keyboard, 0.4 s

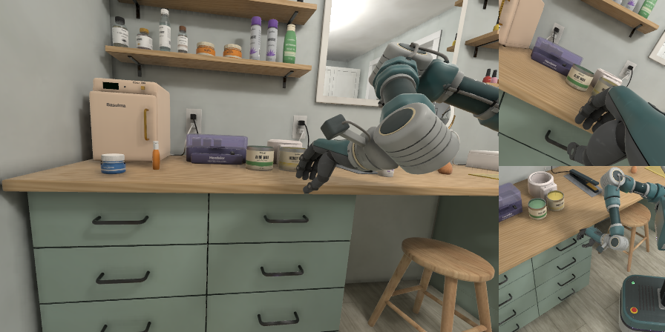R 126 100 469, -33 82 48, -11 -53 84, 28, tips 15 26 125, 21 68 125, 4 68 125, -12 69 122, -27 71 109. Camera 915, 1 16 99, 100 -5 0

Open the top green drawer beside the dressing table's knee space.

> a7 f84 w39 i9 j1
